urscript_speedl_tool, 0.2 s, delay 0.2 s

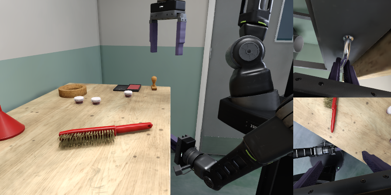R 63 49 652, 0 100 0, -62 0 79, 110. L 79 403 706, -55 -6 84, 8 -100 -1, 11. Camera 1202, 0 32 95, 100 -1 0

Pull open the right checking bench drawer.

speedl(in_tool([0.000, 0.005, 0.002, 0.00, 0.00, 0.00]), a=5) # right
rq_move(0) # right
speedl(in_tool([-0.068, 0.008, -0.056, -0.01, -0.13, 0.00]), a=5) # left
rq_move(237) # left
